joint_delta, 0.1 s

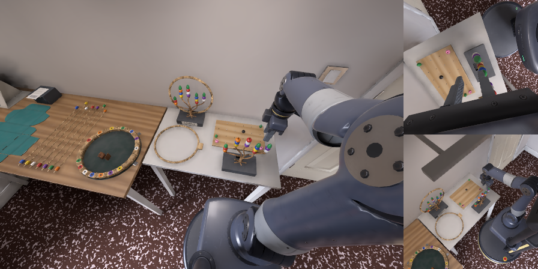R joints 3 10 100 0 71 -87, 395 -20 253, -1 0 -100, -99 12 1, 32. Torso joints 498. Base. Camera 12 168 714, 58 12 -81, 20 -98 0

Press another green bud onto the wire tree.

R444567459499474437500 B500500500
